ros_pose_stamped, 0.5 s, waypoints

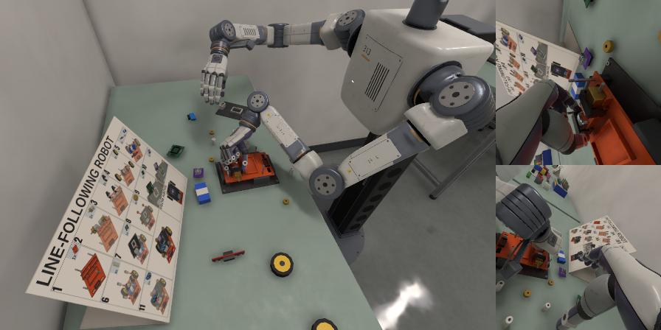R 535 -197 189, 13 32 -94, 35 87 34, 96, tips 15 -12 123, 21 106 124, 4 106 125, -13 107 122, -28 104 102. L 527 24 54, -1 65 -76, -100 0 1, 20, tips 11 -21 124, 15 -68 125, 7 -45 64, -10 -42 57, -22 -41 52. Base. Camera 646 549 657, -20 -65 -73, -97 25 4
right_pose: {position: {x: 0.5353, y: -0.1974, z: 0.1894}, orientation: {x: 0.186, y: 0.967, z: 0.170, w: 0.032}}
right_gripper: {position: 0.0960}
right_thumb: {thumb_x: 0.0150, thumb_y: -0.0121, thumb_z: 0.1231}
right_index: {index_x: 0.0211, index_y: 0.1057, index_z: 0.1242}
right_middle: {middle_x: 0.0040, middle_y: 0.1064, middle_z: 0.1253}
right_ring: {ring_x: -0.0125, ring_y: 0.1068, ring_z: 0.1216}
right_little: {little_x: -0.0281, little_y: 0.1044, little_z: 0.1022}
left_pose: {position: {x: 0.5267, y: 0.0245, z: 0.0543}, orientation: {x: -0.663, y: 0.662, z: 0.249, w: 0.245}}
left_gripper: {position: 0.0202}
left_thumb: {thumb_x: 0.0110, thumb_y: -0.0212, thumb_z: 0.1238}
left_index: {index_x: 0.0146, index_y: -0.0680, index_z: 0.1250}
left_middle: {middle_x: 0.0066, middle_y: -0.0448, middle_z: 0.0637}
left_ring: {ring_x: -0.0103, ring_y: -0.0425, ring_z: 0.0570}
left_little: {little_x: -0.0217, little_y: -0.0412, little_z: 0.0516}
base: {forward: 0.0000, left: 0.0000, turn_left: 0.000}

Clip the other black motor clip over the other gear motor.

right_pose: {position: {x: 0.5373, y: -0.1975, z: 0.1882}, orientation: {x: 0.186, y: 0.967, z: 0.170, w: 0.031}}
right_thumb: {thumb_x: 0.0149, thumb_y: -0.0120, thumb_z: 0.1231}
right_index: {index_x: 0.0211, index_y: 0.1056, index_z: 0.1243}
right_middle: {middle_x: 0.0039, middle_y: 0.1063, middle_z: 0.1253}
right_ring: {ring_x: -0.0126, ring_y: 0.1067, ring_z: 0.1216}
right_little: {little_x: -0.0281, little_y: 0.1043, little_z: 0.1022}
left_pose: {position: {x: 0.5272, y: 0.0260, z: 0.0479}, orientation: {x: -0.663, y: 0.662, z: 0.251, w: 0.242}}
left_gripper: {position: 0.0046}
left_thumb: {thumb_x: 0.0187, thumb_y: -0.0614, thumb_z: 0.1086}
left_index: {index_x: 0.0216, index_y: -0.0297, index_z: 0.1068}
left_middle: {middle_x: 0.0065, middle_y: -0.0447, middle_z: 0.0627}
left_ring: {ring_x: -0.0099, ring_y: -0.0433, ring_z: 0.0560}
left_little: {little_x: -0.0214, little_y: -0.0412, little_z: 0.0514}
base: {forward: 0.0000, left: -0.0001, turn_left: 0.000}
